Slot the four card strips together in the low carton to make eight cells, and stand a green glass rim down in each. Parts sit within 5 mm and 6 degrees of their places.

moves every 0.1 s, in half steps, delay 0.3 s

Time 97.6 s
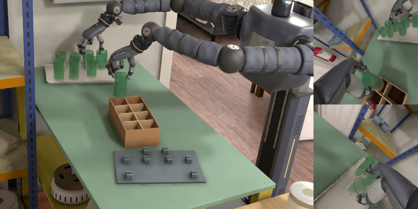C528 R446718770500600500411500455063t515507625i524585626m506586625r490541566l479539560e541664812 L484701680500600500598500478039t516481624i524426625m506426625r490457556l478458551e575656630

R502502500
R502510500 L500508498
R502522500 L497520497500500498500
R500534498 L497530495
R500540498t500503500i500497500m500496500 L499532496
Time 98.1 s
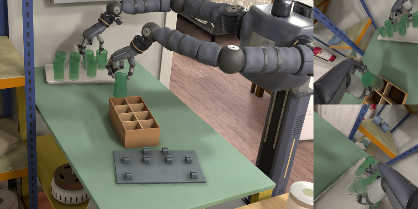C528 R446718770500600500411500455063t515507625i524585626m506586625r490541566l479539560e541664812 L484702680500600500598500478039t516481624i524426625m506426625r490457556l478458551e575657630

R502530500t500504500i500496500m500495500 L500528498
R502514501t500504500i500496500m500495500 L500520500
Rt500504500i500495500m500495500
Rt500504500i500495500m500495500 L502502500
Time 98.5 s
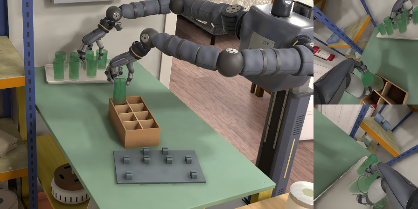C528 R446726770500600500411500455059t515509625i524583626m506583625r490541566l479539560e540666811 L483709679501600500598499478039t516481624i524426625m506426625r490457556l478458551e575661631

Rt500504500i500495500m500495500
Rt500504500i500495500m500495500
R500498500t500499500i500499500m501499500 L502502500502500500500
R500492500t500508499i500497499m500497499r500500499l500500499 L502520500
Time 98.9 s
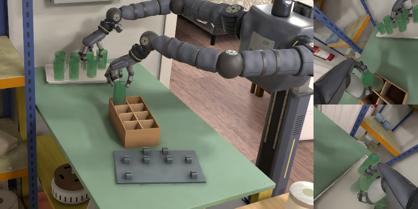C528 R446727770500600500411500455049t515514625i524578626m506577626r490541566l479539560e540666811 L483710679501600500598499478039t516481624i524426625m506426625r490457556l478458551e575661631

R502484500t501516498i499493499m500494498r500500497l500500497 L500540500e499512502
R502466500t501522496i499490498m500491497l501500497e503490503 L500558500i498511498m500509498e497526505
R500444500r500500497 L500564500e499532506
R500414498t502521496i499488498m500489497r500500497l501501497 L502552501
